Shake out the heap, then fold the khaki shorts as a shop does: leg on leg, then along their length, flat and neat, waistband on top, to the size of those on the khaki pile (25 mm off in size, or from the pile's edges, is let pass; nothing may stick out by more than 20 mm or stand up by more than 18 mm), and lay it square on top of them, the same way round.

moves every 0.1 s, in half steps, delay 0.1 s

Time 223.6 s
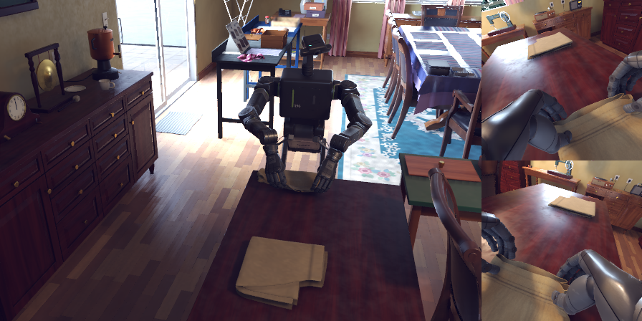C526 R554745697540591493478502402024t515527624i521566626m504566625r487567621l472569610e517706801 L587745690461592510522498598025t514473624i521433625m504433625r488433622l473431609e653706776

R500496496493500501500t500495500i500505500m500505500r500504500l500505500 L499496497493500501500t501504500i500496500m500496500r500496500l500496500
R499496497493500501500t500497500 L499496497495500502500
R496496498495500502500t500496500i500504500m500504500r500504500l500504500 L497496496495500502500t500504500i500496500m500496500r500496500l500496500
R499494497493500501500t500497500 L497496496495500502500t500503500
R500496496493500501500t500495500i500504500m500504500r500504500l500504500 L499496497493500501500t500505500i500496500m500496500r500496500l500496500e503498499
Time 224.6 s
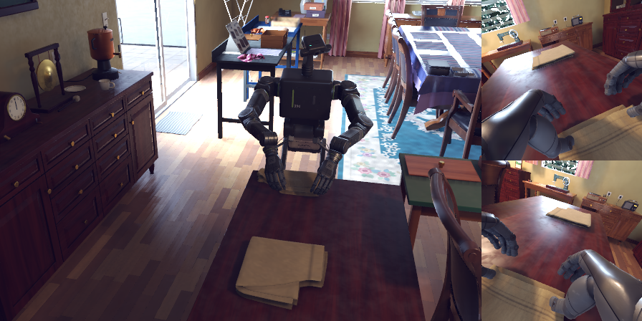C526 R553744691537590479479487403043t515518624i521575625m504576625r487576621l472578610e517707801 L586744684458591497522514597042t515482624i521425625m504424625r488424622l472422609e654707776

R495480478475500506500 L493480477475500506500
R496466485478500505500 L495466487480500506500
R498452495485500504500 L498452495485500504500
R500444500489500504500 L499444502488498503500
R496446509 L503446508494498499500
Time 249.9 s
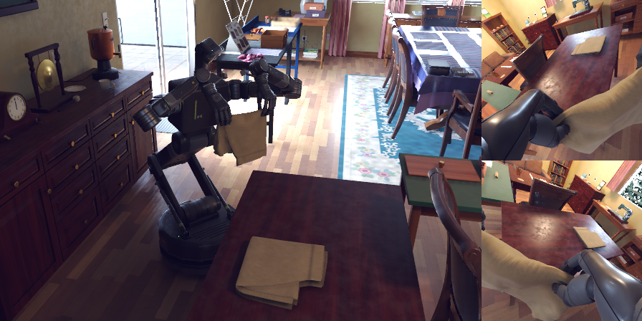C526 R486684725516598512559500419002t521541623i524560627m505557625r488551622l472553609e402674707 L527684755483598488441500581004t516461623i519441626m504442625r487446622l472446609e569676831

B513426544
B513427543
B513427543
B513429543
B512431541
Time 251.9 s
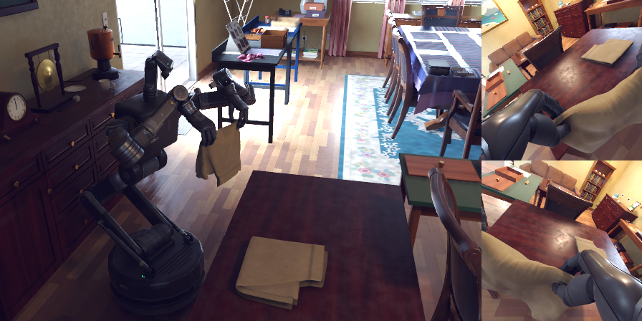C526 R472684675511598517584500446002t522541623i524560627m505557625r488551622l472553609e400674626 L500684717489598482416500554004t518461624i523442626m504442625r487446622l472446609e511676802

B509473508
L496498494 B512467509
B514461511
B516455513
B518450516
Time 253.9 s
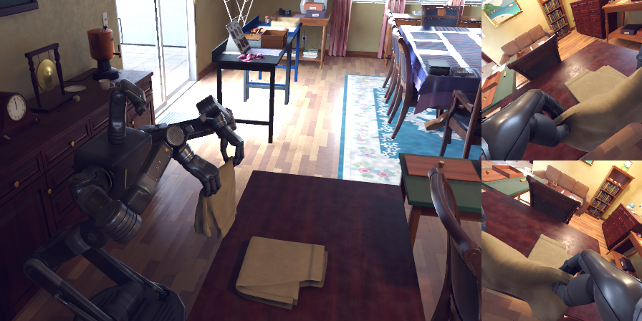C526 R480684570506598519595500469002t522541623i524560627m505557625r488551622l472553609e422674506 L496684618493598480405500531004t517461624i523442626m504442626r487446622l473447609e486676704

B520446516
B518451515
B516456513
B514461512
B511468509
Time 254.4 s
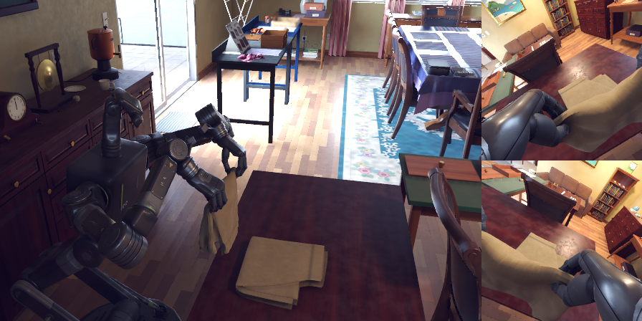C526 R485684551505598520596500473002t522541623i524560627m505557625r488551622l472553609e430674486 L498684600494598480404500527004t517461624i523442626m504442626r487446622l473447609e484676687

B509474508
B506481506
B504488504
B502494502
hold
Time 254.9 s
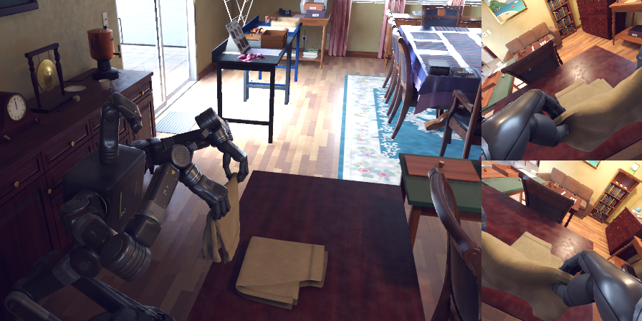C526 R487684542505598520597500475002t522541623i524560627m505557625r488551622l472553609e434674474 L499684591495598480403500524004t517461624i523442626m504442626r487446622l473447609e483676676

hold
hold
hold
L498498499
hold
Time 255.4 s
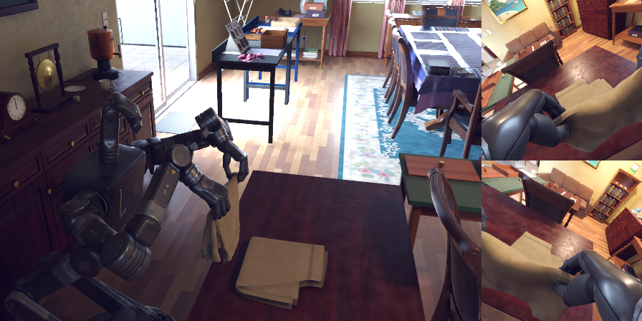C526 R487684542505598520597500475002t522541623i524560627m505557625r488551622l472553609e434674474 L499684591495598480403500524004t517461624i523442626m504442626r487446622l473447609e483676676

hold
hold
R506498501 L506496501
R516496499 L515496501
R528496498499500497500 L526496497499500497500
R535496497500498496500 L533496496500498496500
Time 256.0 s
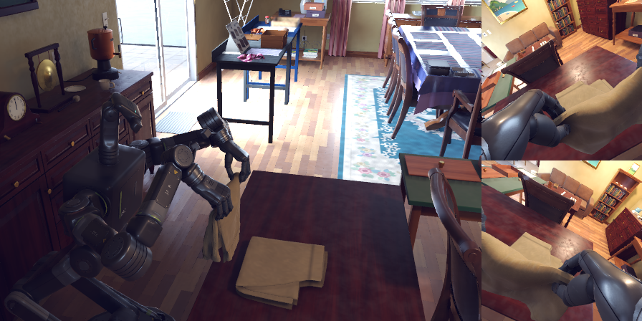C526 R490684542505598520597499475002t522541623i524560627m505557625r488551622l472553609e435674475 L503684591495598480403500524004t517461624i523442626m504442626r487446622l473447609e483677676

R540498495500498496500 L539496497498498495500
R546496493500500496500 L542496496
R546496493498500495500 L544496497497498496500
R545496495 L545496495500498496500
R546496493500498496500 L545496495500498496500
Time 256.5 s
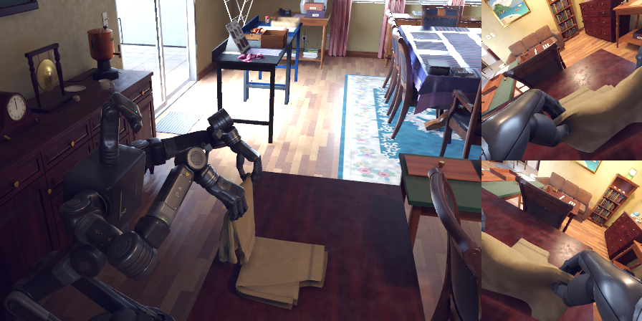C526 R502684540508598519597496476002t522541623i524560627m505557625r488551622l472553609e438676477 L514684590499598479403504523004t517461624i523442626m504442626r487446622l473447609e484678674

R546496493500498496500 L543496494498500495500
R546498493498498495500 L543496494498500495500
R545498495498500495500 L543496494498498495500
R546496493500500496500 L545496495
R546496493500500496500 L543496494498498495500
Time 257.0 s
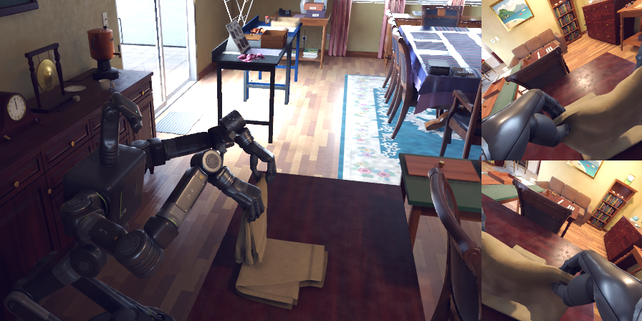C526 R515684539511598519597493477002t522541623i524560627m505557625r488551622l472553609e442676481 L526684588502598478403507522004t517461624i523442626m504442626r487446622l473447609e485679671

R546496493498498495500e510496511 L544496492
R546498493498498495500 L544496492498500495500
R545496490500500496500 L544496492498498495500
R544498492500500496500 L544496492e503496484
R544496492500498496500 L545498490500498496500e503494484
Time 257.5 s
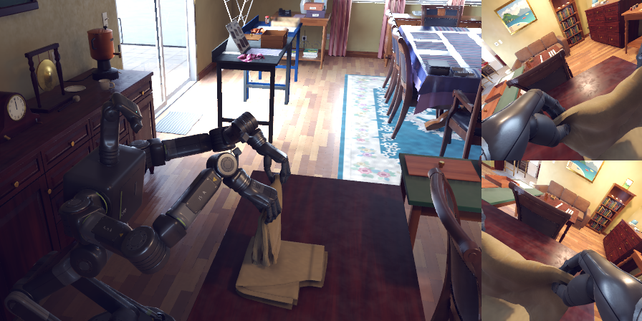C526 R527684537514597518597490478002t522541623i524560627m505557625r488551622l472553609e445676485 L538684586505597477403510521004t517461624i523442626m504442626r487446622l473447609e486678667

R545496490498498495500 L546496493498500495500
R545498490498500495500 L544496492498500495500
R545496490499500493500 L544496492498500495500
R545498490 L542498491498498495500
R545498490500500496500 L545498490498498495500
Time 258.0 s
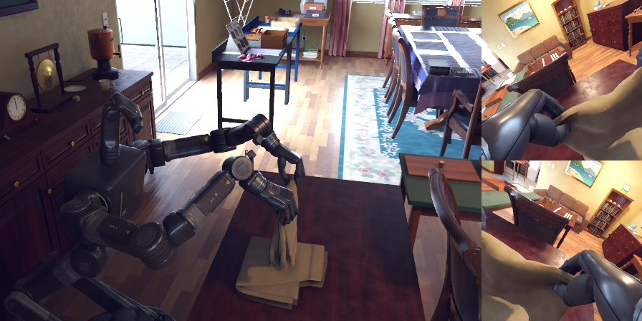C526 R539684534518597517597486479002t522541623i524560627m505557625r488551622l472553609e449676489 L550684584509597477403514521004t517461624i523442626m504442626r487446622l473447609e487678662

R545498490498500495500r500499500 L545498489498500495500
R545498489499500493500 L545498490499500493500
R545498490499500493500 L545498490
R545498490 L545498489498500495500
R543498490498502495500 L545498489498500495500
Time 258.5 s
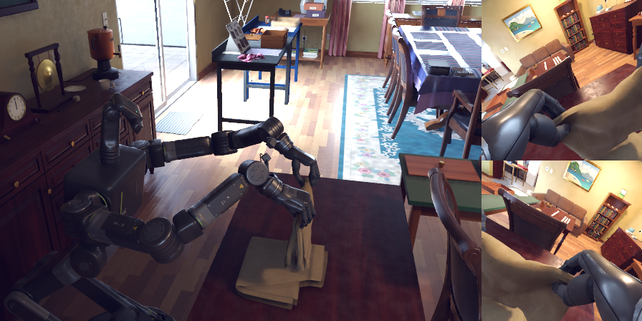C526 R552684532521596517596482479002t522542623i524560627m505557625r488550622l472553609e453676496 L563684581513596476404518521004t517461624i523442626m504442626r487445622l473447609e488677654

R543498490498502495500e514488531 L543498490499500493500
R543498490499500493500 L543498490
R543498490499500493500 L542498491498498495500
R542502491499500493500 L542502491499498493500
R540506490499500493500 L542506491497500492500
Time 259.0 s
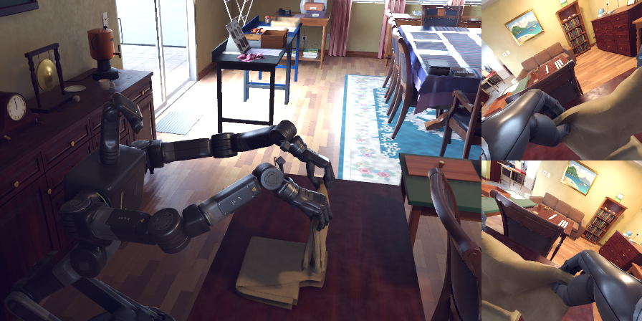C526 R564685529526595516595478479002t522542623i524560627m505557625r488550622l472553609e457674505 L575685579517595475405522521004t517461624i523442626m504442626r487445622l473447609e489676644

R537508491499500493500 L538508490497500492500
R533512491499500493500 L533512491
R528510493498500495500 L526510492499500493500
R518508495498500495500 L518506495
R509502500 L507502499
